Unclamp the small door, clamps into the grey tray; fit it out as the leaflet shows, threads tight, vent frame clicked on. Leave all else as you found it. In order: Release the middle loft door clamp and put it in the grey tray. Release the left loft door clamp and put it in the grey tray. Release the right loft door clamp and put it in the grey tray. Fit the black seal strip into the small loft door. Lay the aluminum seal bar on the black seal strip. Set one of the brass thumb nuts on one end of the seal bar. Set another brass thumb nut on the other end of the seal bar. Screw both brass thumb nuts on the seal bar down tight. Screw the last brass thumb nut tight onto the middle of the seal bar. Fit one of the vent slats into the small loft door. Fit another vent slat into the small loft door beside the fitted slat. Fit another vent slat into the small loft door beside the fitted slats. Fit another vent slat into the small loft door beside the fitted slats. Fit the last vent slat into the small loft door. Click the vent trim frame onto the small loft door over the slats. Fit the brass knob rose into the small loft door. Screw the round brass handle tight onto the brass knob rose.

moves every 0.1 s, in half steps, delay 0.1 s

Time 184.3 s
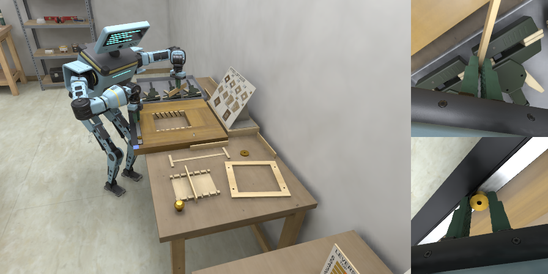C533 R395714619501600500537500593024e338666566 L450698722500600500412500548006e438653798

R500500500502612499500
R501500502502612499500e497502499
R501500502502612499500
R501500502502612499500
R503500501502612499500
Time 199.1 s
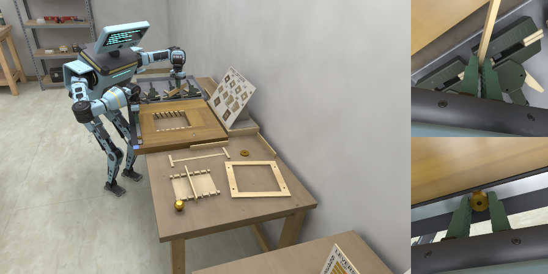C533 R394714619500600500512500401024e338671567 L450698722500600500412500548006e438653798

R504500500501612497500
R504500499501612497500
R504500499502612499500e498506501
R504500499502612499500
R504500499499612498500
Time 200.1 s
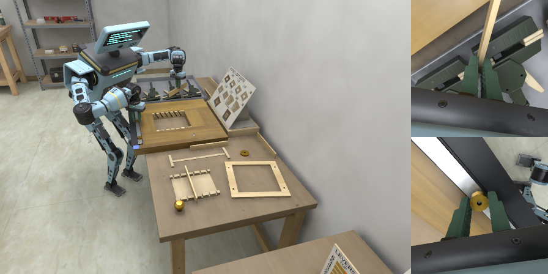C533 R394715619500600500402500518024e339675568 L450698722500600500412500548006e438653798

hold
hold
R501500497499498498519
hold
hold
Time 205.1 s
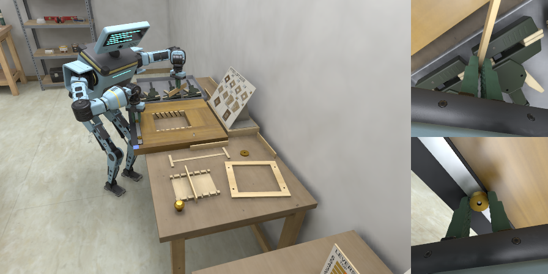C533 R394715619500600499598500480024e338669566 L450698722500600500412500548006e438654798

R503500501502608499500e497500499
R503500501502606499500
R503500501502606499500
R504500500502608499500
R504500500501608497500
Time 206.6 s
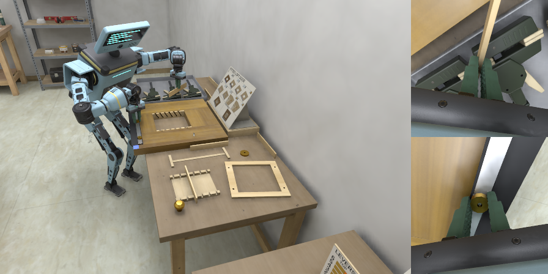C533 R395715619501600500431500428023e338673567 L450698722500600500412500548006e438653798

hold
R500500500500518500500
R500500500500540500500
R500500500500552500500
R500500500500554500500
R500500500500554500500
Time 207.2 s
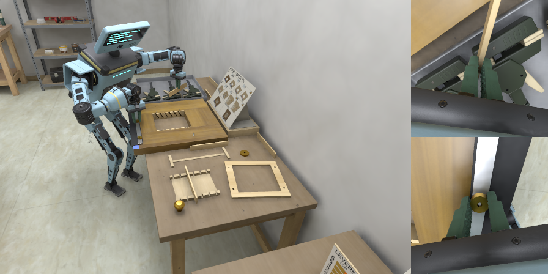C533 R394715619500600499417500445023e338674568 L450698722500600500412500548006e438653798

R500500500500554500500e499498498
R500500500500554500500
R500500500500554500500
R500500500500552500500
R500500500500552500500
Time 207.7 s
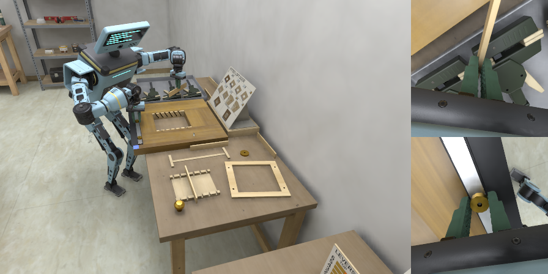C533 R394715619500600499400500491025e339674568 L450698722500600500412500548006e438653798

R500500500500550500500
R500500500500546500500
R500500500500530500500
R500500500500514500500
hold
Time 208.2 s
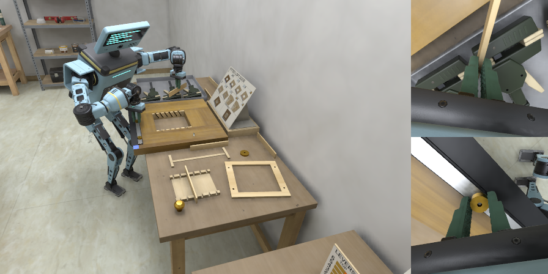C533 R394715619500600500405500530024e339676568 L450698722500600500412500548006e438653798

hold
R500500500500502500510
hold
hold
R500500500500502500500
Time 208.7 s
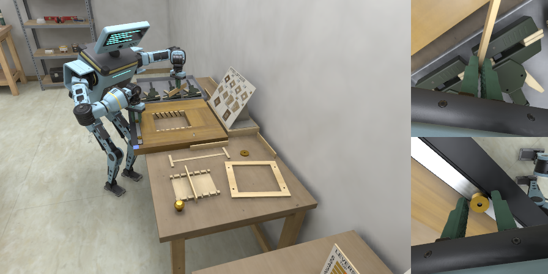C533 R394715619500600500405500531034e339676568 L450698722500600500412500548006e438653798

R500498500 L501500497
R500482500e502474495 L501500480501496497500
R499466496500496500506e501454491 L501502459502490493500
R497458471500482500500e487458488 L505502431502484489500
R495460444500462500500e467464483 L507502407500478485500
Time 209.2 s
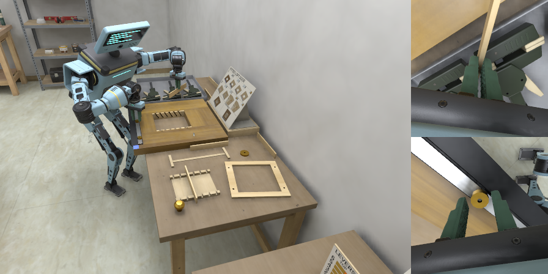C533 R394711618500600499405500531034e339671567 L450699718502600501411502545006e441653794

R494472419500444500500e448458477 L505502393500474483500
R494486402502434499500e432466475 L504504391502474482500
R493492393502430499500 L505502393502474482500
R493494393500426500500 L505502393500474483500
R493494393498426501500 L507502392497476482500
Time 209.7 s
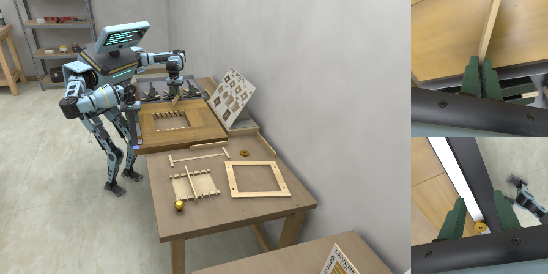C533 R393704596500600500402500480040e325663561 L452700690517598505404516523006e450651765

R493494393500426500500 L507504392497476482500
R494492393500426500500 L505502393496476480500e486486383
R494494393499426498500 L505502393496476480500
R494494397499428498500 L506502390496474480500
R492494402498432501500e493486498 L507504388495474481500
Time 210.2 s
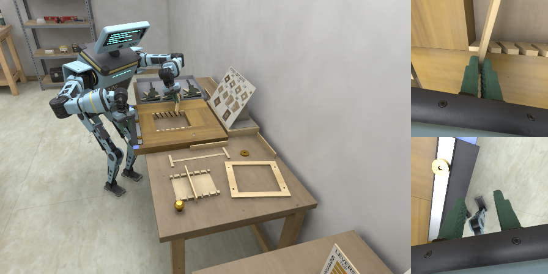C533 R391702566500600501437501422040e315661560 L453700661533594508406533500006e448649733

R495494420498444501500 L506502390494476479500
R498496445499462498500 L507500398495478481500
R499498470499478498500 L505500419496484484500
L504500445497488488500
L504500471497494493500
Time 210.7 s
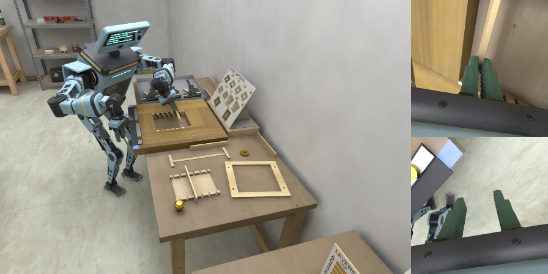C533 R389702547500600501477501403040e314659560 L455701633546588514415548478006e434650703

hold
hold
hold
hold
hold
hold
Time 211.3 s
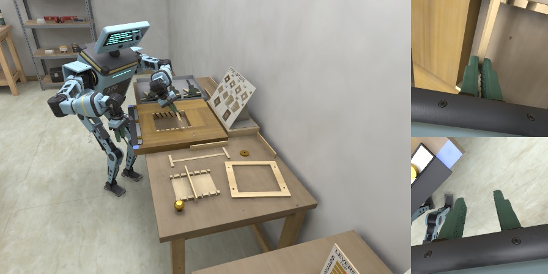C533 R389701548500600500477500403040e314659560 L455701629548587514417550476006e431651699

R503502501 L502500499
hold
R500500500
hold
L500500500
L501504504
L504514516
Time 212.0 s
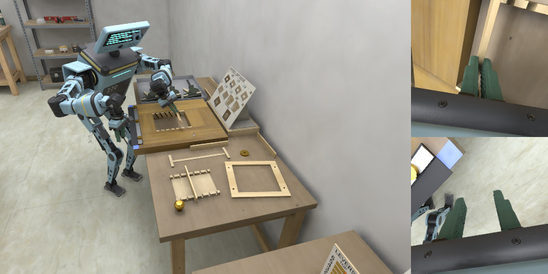C533 R390701548500600500477500403040e314659560 L455701629548587514417550476006e431651699

L505526528
L506534538e527510530
L508538538e525512531
L510532526e517514521
L509524512e507510508
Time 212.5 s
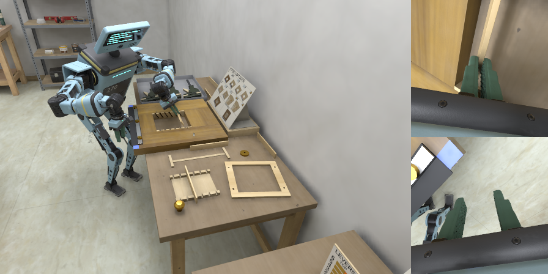C533 R390701548500600500477500403040e314659560 L457708636548586514417550476006e437653706

hold
L503502501
hold
hold
hold
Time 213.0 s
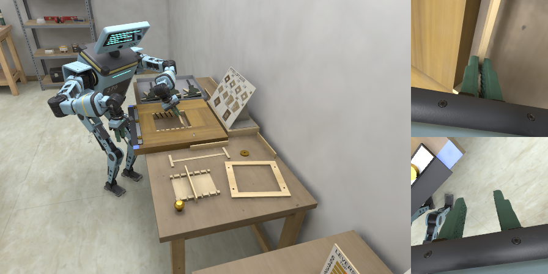C533 R390701548500600500477500403040e314660560 L458711638548587514417550476006e438655707

L500502500502500499500
L500504500
L503506501
L505508502500502500500
L505510502
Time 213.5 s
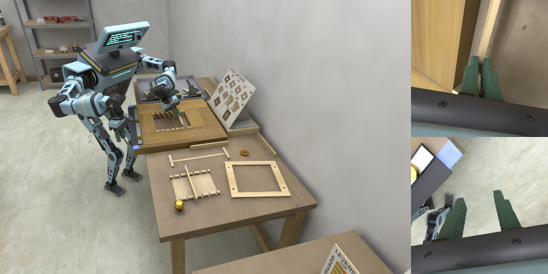C533 R390701548500600500477500403040e314660560 L459712638548586514417550476006e437655707

L504510500
L504510500
L505508502
L505508502
L505510502
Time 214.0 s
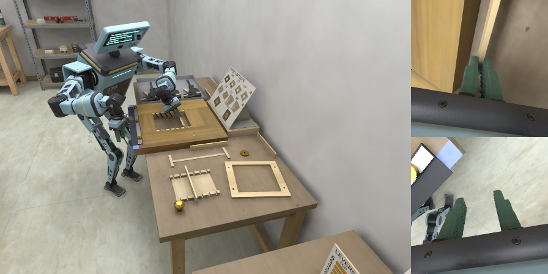C533 R390701548500600500477500403040e314660560 L460715638548586514417550477006e438656708

L504510500
L505510502
L505510502
L505510502
L504510500
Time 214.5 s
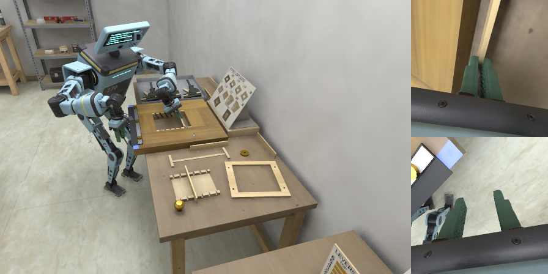C533 R390701548500600500477500403040e314660560 L461717639549586514417550476006e438658708

L504510500
L505508502
L505508502
L505510502
L504510500
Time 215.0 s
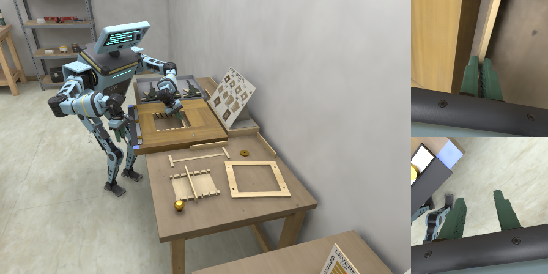C533 R390701548500600500477500403040e314660560 L463720639548586514417550477006e438659708

L504510500
L504508500
hold
L500500500
hold
hold
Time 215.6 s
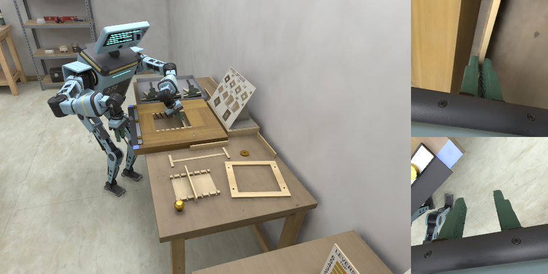C533 R390701548500600500477500403040e314660560 L463721639549586513417551476006e438660708

hold
hold
hold
L500500500500500500510
L500500500500500500508
hold
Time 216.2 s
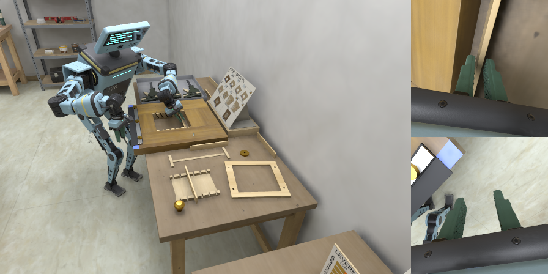C533 R390701548500600500477500403040e314660560 L463721639549586513417550476014e438660708

hold
L496494500
L488478496
L476456494500498500500
L469438497498496501500
L476436516494486500526
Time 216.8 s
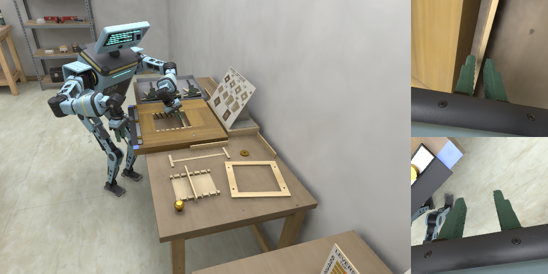C533 R390701548500600500477500403040e314660560 L461716639549586514417550476014e438658708

L504456559484468498500
L528476594475452497500e547488591
L544490612473446498500
L546496613471444496500
L546500613471442496500
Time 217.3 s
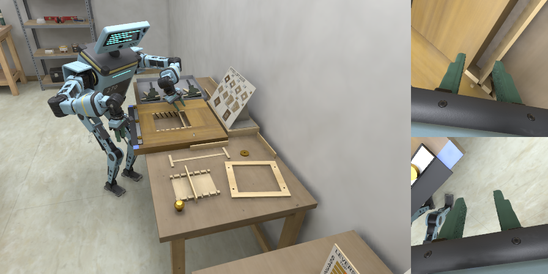C533 R390701548500600500477500403040e314659560 L463705656546588514431545443040e447653725

L547498615473442498500e521510619
L549498614473442498500e511506616
L546498613473444496500e503508611
L546498613473444496500e494510612
L546496613475442497500e487510604
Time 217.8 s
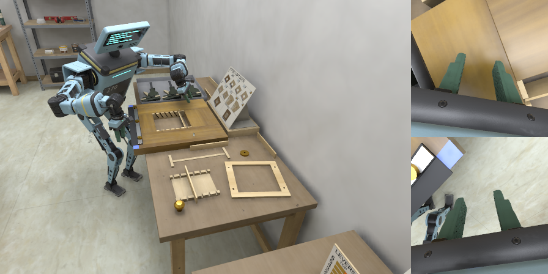C533 R390701548500600500477500403040e314660560 L476705687541590513474525407040e451657757

L546494613475442497500e479508601
L546496613475442497500e473504596
L546500613476442499500e469504592
L546498613478442498500e466506582
L546496613478442498500e465500574
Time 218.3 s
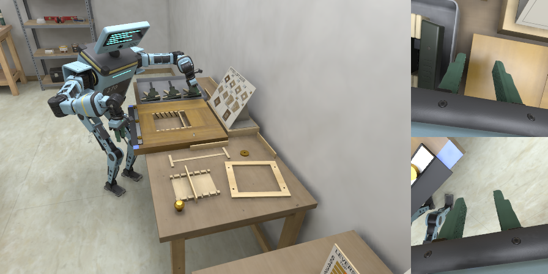C533 R390702548500600500477500403040e314660560 L489704718537592513529502404040e445659785

L546496613477442496500
L545498614477442496500
L546494613478442498500
L546496613480440497500
L546496611480440497500
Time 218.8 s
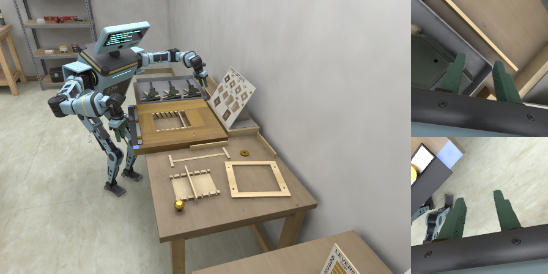C533 R390701548500600500477500403040e314660560 L502703749532594511575482436040e435659802

L546498611480440499500
L546498613482440498500e487492516
L546496613482440498500
L546494611481442497500
L541498604484444498500
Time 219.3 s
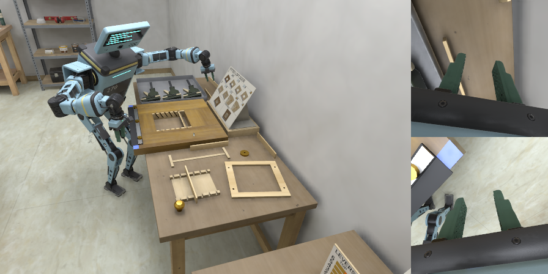C533 R390701548500600500477500403040e314660560 L515702780527596511596474491040e431658808

L536498591487452499500
L527498564490466497500
L518498536495478498500
L508500514497490499500
hold
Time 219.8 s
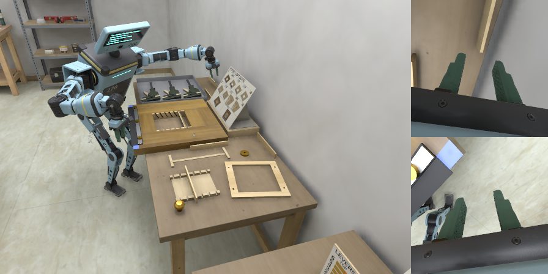C533 R390701548500600500477500403040e314660560 L523701801524597509591474532040e434658805

L500500500
hold
L500502504500500500490
L497510520500502500500
L494518539
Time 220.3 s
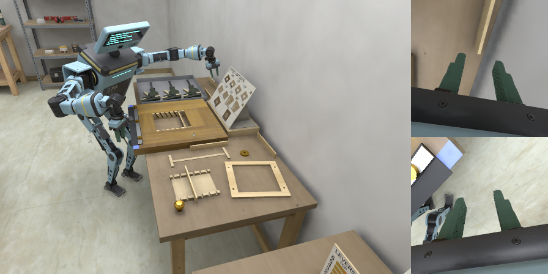C533 R390702548500600500477500403040e314660560 L523702802524597509591474533033e434658805

L490528557
L487534572
L487536576500502500500
L490536568
L494538552
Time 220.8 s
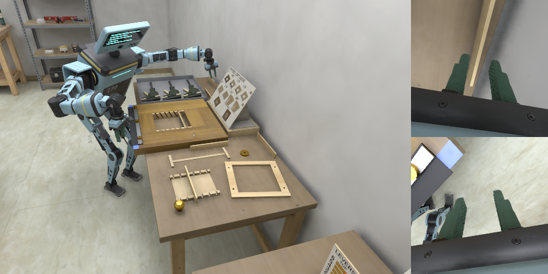C533 R390701548500600500477500403040e314660560 L520710820524597508591475531030e430660809

L501538534
L507536517
L507536508502500499500
L508532503
L506526504
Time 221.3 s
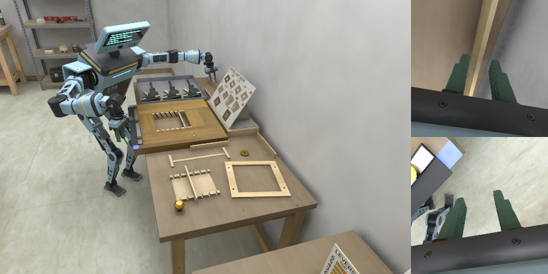C533 R390701548500600500477500403040e314660560 L521720826524597509591474531030e432663806

hold
hold
L500500500500500500470
L500500500
hold
